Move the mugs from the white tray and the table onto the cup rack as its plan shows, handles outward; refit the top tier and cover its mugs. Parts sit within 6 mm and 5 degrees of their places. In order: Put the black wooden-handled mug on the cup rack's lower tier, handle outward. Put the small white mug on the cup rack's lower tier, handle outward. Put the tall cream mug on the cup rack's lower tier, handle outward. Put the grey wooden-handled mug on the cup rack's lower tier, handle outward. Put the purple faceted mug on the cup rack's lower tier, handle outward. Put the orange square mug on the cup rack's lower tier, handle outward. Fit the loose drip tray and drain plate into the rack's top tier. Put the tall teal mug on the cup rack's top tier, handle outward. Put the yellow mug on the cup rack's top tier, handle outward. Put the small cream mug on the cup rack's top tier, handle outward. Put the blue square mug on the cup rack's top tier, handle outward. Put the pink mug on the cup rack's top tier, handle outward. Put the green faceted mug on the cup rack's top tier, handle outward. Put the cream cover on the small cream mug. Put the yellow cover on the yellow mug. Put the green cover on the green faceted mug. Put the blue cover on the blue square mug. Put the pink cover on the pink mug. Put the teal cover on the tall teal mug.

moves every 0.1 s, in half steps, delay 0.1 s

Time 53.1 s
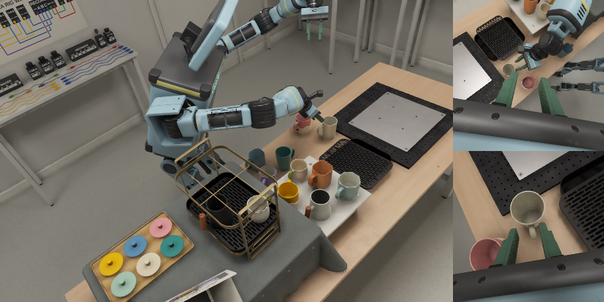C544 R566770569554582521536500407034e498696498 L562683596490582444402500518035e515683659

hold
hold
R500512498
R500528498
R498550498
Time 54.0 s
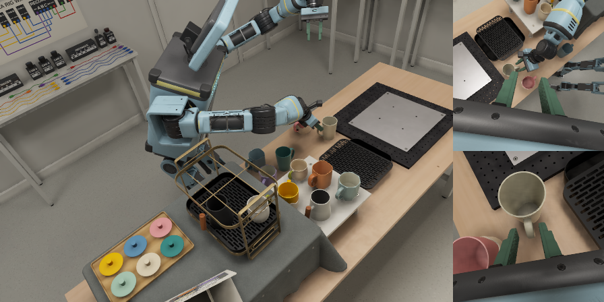C544 R565786568553582520536499407034e497705500 L562683596490582444402500518035e515683660

R506538501
R504526501
R502516502
hold
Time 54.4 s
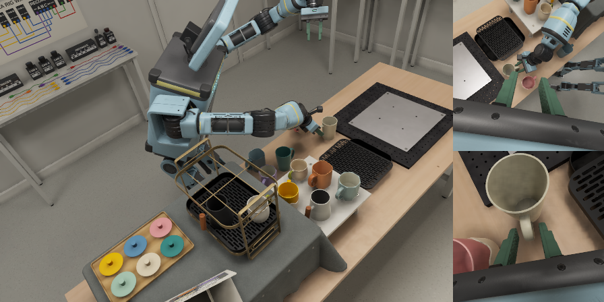C544 R566793568553582520536499407034e497712503 L562683596490582444402500518035e515683660

R500502500
R500502500500500500466
R500500500
hold
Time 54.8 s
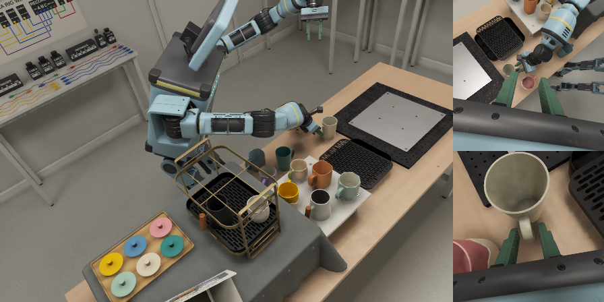C544 R567794568554582520536499407024e497713503 L562683596490582444402500518035e515683660

hold
R500500500
hold
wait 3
R500494500 L502506502502492500500
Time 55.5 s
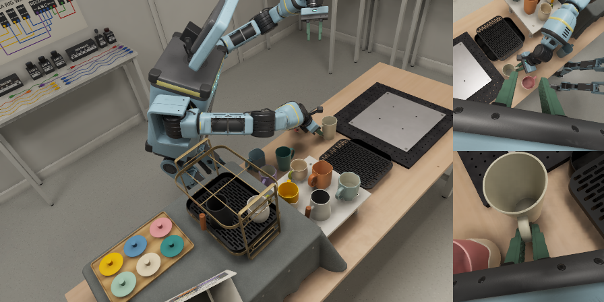C544 R566794568553582520536499407012e497712503 L562683596490582444402500518035e515683660

R500484500 L506512501504484499500
R497466496e504468489 L513522502506470499500
R494446491500502500500 L517532505508454500500
R486422482500504500500 L520540506511444502500
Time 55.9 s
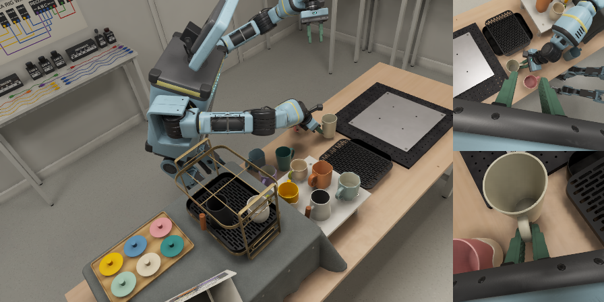C544 R566788568554582520536499407012e497709502 L564687596500584446400500500035e514685662

R476404474500506500500 L522544508513436502500
R468396463500506500500e493418442 L522544508513434504500
R462390454500508502500e486412440 L522546508511432506500
R460388453500510502500e478414439 L522548508510432508500
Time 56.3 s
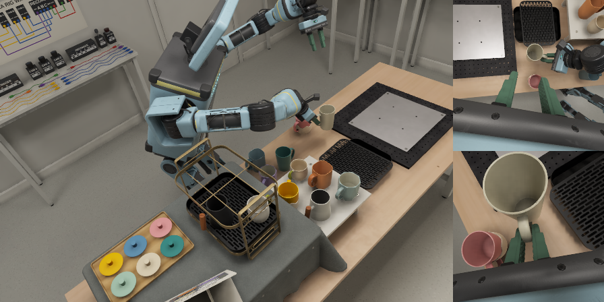C544 R560767562555582518532499405012e497694492 L569696598521589459411500454035e511687668

R460388453500510500500e472422442 L520546510510432508500
R460388453500510500500e465420446 L518546509510432510500
R460388451500510502500 L516548509508432511500
R458386451500510502500 L514546509506432511500
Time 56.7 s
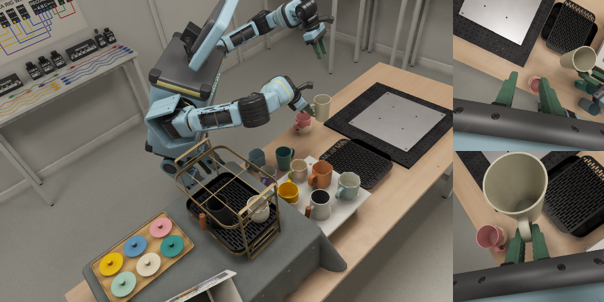C544 R551743551556582514525500403012e491677479 L573707600531593480446500416035e512687666

R458392451500510502500 L514550509505434513500
R460384453500512500500e447434458 L514546509503432514500
R460386453500512500500e444436462 L514548507501432514503
R458386453500510500500e444448462 L512548508501432514500
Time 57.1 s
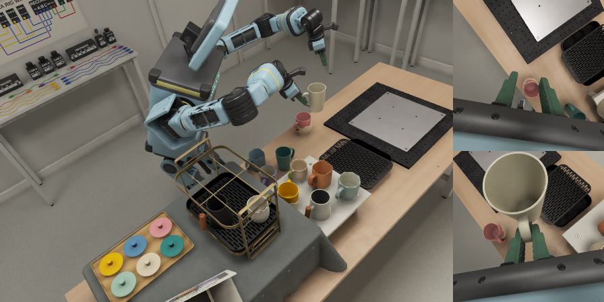C544 R542719541556582510517500402012e480662468 L576717602527596498493500400035e515688661

R458386451500510500500e442454463 L511546506498432513500
R458388451498510502500e441456469 L511546504496432513500
R460386453500510502500e447468472 L511546504494434511500
R458386455500510500500e464488471 L511546504494432511500
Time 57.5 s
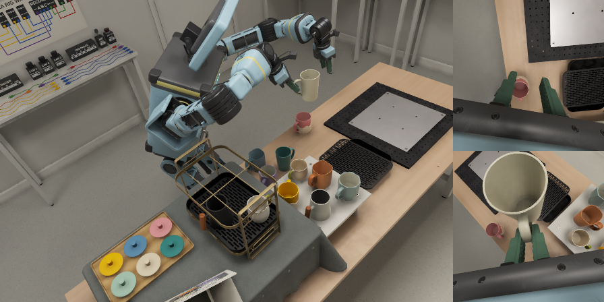C544 R533694531557582506510500401012e468652460 L579727603515599507544500410038e518691654

R458386453500510500500e476500474 L511546504492432510500
R460388451500510500500e478496482 L513546502489434508500
R462390453500510502500e469482490 L513546502489434508500
R466400460500508500500 L512538500491440506500
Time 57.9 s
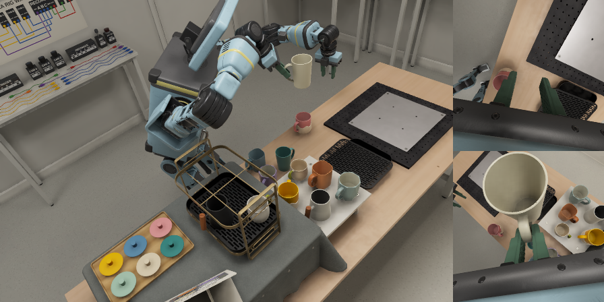C544 R524670520557582502503500400012e461650455 L581738604504600506582500443038e520696649

R469416465500508500500 L508536500491450504500
R476442474 L506526501493464504500
R487464484500504500500 L506514501496478501500
R495482493 L504506499498490500500
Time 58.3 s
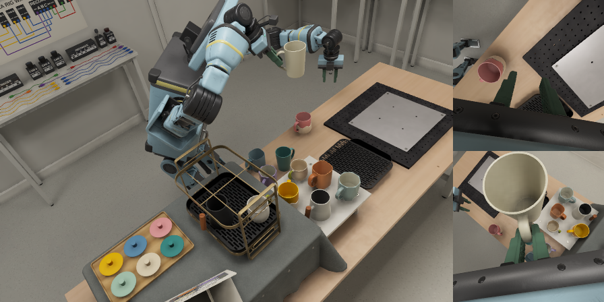C544 R517654514557582499499500400012e455645454 L583744604500600500596500474038e520700647

R500494498
hold
hold
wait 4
B500499498
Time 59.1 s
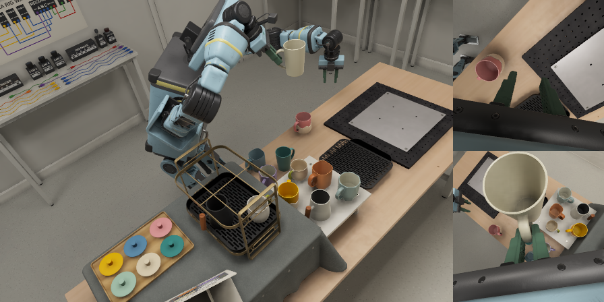C544 R517653513557582499498500400012e454644455 L583745604500600500597500476038e520701646

B500495494
B500491488
B500486481
B500482474
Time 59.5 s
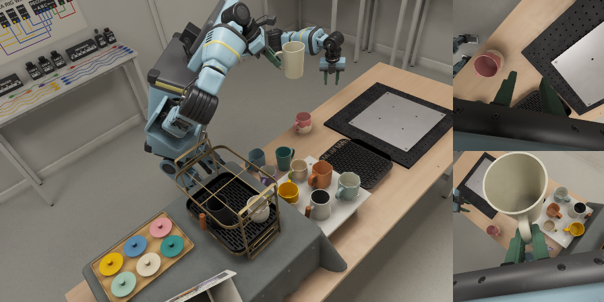C544 R515653508557582497495500400012e452644452 L584745598500600500596500474038e521701643

B500478469
B500475464
B500471459
B499468455
